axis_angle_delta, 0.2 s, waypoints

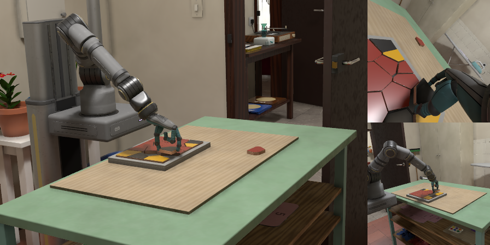R 495 -199 53, 2 1 -100, 98 21 2, 33, tips 13 9 105, 13 71 105, 5 38 53. Base. Camera 1461 -1657 552, -51 83 -23, 85 52 -4

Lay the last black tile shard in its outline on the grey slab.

position: -0.3 -0.1 -0.5; rotation: 0.12 0.24 -0.96 2.6; gripper: 1.8; thumb: 0.1 1.3 -0.1; index: 0.1 -1.2 -0.1; middle: 0.0 0.0 0.0
base: 0.0 0.0 0.0
